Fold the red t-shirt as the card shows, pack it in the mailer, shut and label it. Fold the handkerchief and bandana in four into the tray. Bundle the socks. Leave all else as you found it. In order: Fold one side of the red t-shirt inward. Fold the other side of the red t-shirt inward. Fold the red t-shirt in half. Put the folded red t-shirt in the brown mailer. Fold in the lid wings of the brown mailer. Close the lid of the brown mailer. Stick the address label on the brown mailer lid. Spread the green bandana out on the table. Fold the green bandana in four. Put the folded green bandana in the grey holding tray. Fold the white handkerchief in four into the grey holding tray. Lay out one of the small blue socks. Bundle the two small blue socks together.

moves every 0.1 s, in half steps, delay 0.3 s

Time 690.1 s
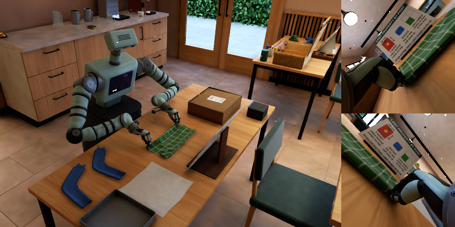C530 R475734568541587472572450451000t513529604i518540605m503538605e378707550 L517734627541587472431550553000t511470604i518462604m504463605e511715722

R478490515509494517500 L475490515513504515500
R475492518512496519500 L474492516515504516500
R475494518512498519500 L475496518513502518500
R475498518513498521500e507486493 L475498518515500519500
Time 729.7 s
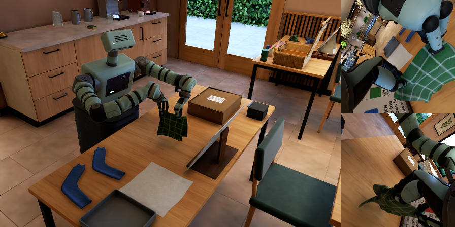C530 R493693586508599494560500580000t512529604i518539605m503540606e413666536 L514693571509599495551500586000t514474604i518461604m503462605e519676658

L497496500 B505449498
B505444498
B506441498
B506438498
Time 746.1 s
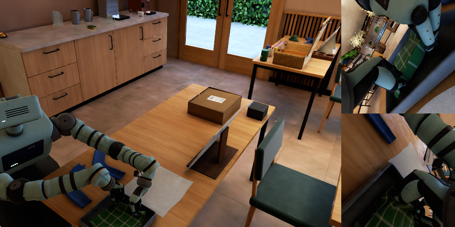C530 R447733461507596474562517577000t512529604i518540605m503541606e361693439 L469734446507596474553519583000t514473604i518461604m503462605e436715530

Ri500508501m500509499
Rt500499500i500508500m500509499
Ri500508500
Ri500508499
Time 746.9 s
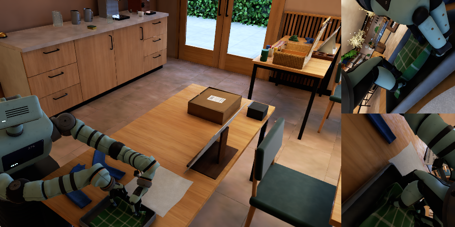C530 R447734461507596474562517577028t508518604i517558606m504560605e361693438 L469734446507596474553518583000t514473604i518461604m503462605e436715530

hold
hold
hold
R494494500
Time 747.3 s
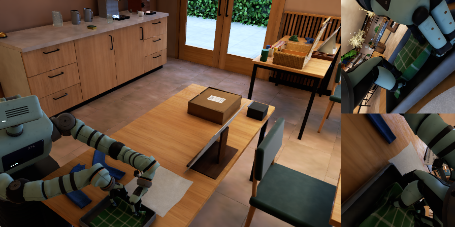C530 R447734461507596474562517577033t508518604i518568605m504560605e361693438 L469734446507596474553518583000t514473604i518461604m503462605e436715530

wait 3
Lt496498499i499497501m500491501
Lt495510500i499492502
Li499492502m500491500
Lt498507500i500492501m500491499
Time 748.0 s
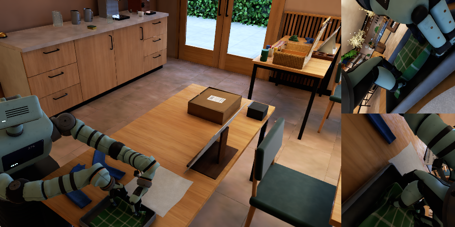C530 R447733461507596474562517577033t508518604i518568605m504560605e361693438 L469734446507596474553518583002t512474604i518460605m503458605e436715530

Li500492501m500491500
Li500492501m500489501
Li500492500m500492501
Li500492500m500495500
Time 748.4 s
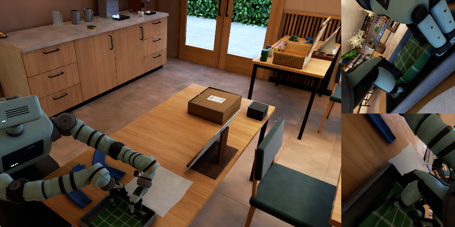C530 R447733461507596474562517577033t508518604i518568605m504560605e361693438 L469734446507596474553519583019t509481604i517451606m503448604e436715530

Li500492499
Li501492499
Li501491499
hold
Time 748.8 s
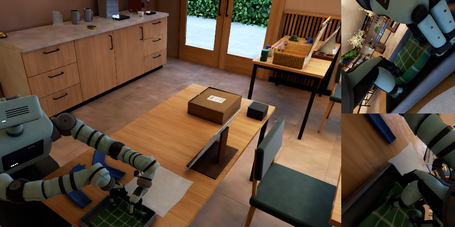C530 R447733461507596474562517577033t508518604i518568605m504560605e361693438 L469734446507596474553519583028t509481604i517441606m503441605e436715530

hold
hold
hold
hold
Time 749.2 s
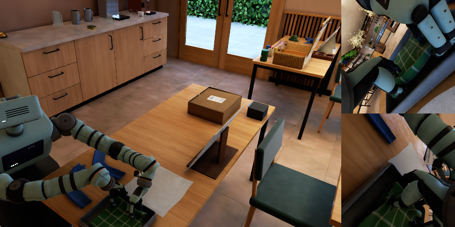C530 R447733461507596474562517577033t508518604i518568605m504560605e361693438 L469734446507596474553519583033t509482604i518432605m503440605e436715530

hold
R497492503 L497492503
R499490507 L500488506
R502486510 L504484511
R504482511 L507482517
R504482514501504498500 L510482519501498498500
R504482514504508495500 L510482519501494498500
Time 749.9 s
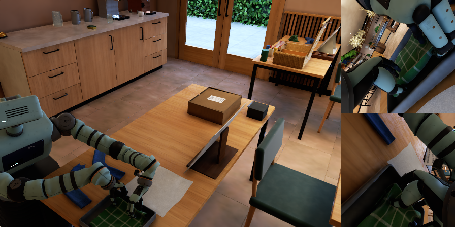C530 R448732462507596474562517577033t508518604i518567605m504560605e362692440 L470732447507596474553519583033t509482604i518432605m503440605e437715530

R502480510505510494500 L510480519501492498500
R499480507505512494500 L509478521503490500500
R495478506505514494500 L506478521503488500500
R495478506507514492500 L504478520504486498500
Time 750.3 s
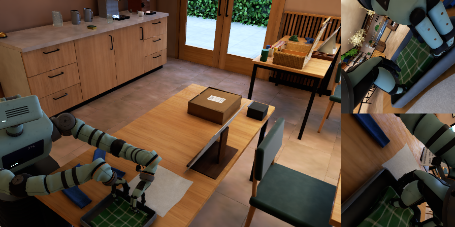C530 R450729465507597476566513574033t508518604i518568605m504560605e362690442 L473729452508597475550517585033t509481604i518432605m503440605e438713533

R493476505508516491500 L504476517504486498500
R492476503509516492500 L504474517504486498500
R492476501508516494500e493492481 L504474517504486498500
R492476501508518494500e492490482 L504476517504486498500
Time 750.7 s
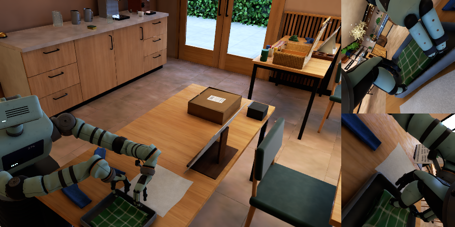C530 R450724467510597479575506566033t508518604i518568605m504560605e360690437 L474725456511597479541515590033t509481604i518432605m503440605e440712538

R492474501509518492500 L504476517504484498500
R491474498508518491500 L501474517504484498500
R491476498507516492500 L501474514504486498500
R490478499507514492500 L501476511501488498500
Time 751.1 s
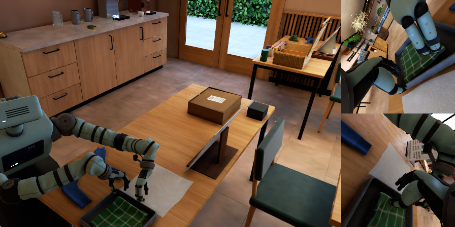C530 R449719467513598484583498556033t508518604i518568605m504560605e358688432 L476720460515598484530511595033t509481604i518432605m503440605e441709542

R491482498505512494500 L501482508501490498500
R493486499505508497500 L499484507503492500500
R496490499
hold
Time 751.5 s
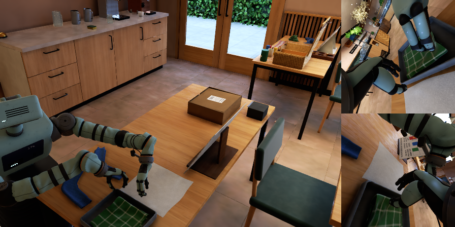C530 R448715467517598488589490545033t508518604i518568605m504560605e356686428 L477715463517598488520509598033t509481604i518432605m503440605e442707545

hold
R491496492500506500500t504495500i500498500m500505500 L494496498500496500500t503505500i500503500m500495500
R484496481500510500500t504490500i500503500m500511500 L490496494500492500500t503510500i500497500m500489500
R480496472503514500500t503489500i500505500m500512500 L484496488500488503500t503512500i500494500m500488500
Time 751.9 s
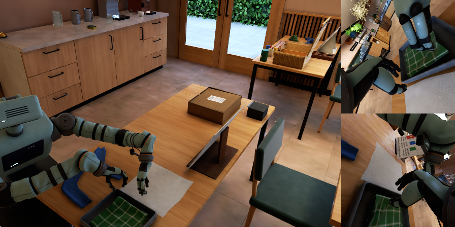C530 R448715466517598488589490544033t508518604i518568605m504560605e356686427 L477715463517598488519508598033t509481604i518432605m503440605e442706545

R477496462504518501500 L480496483499484504500i500494500
R476498455503520503500 L479496482500482503500
R473500452503524503500 L476498482500480503500
R471498451504524501500 L476498482499480504500
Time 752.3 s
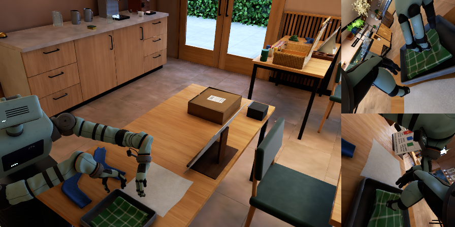C530 R444714460516598488593489534051t512508604i518571605m504571605e352686422 L474715460516598490510509599051t513492604i518428606m503429605e442707545

R469498450504524501500 L476498482500480506500
R469498450506524502500 L475498481502478504500
R472500450503524503500 L476498479500478503500
R472500450503526503500e477492478 L477498480499480504500
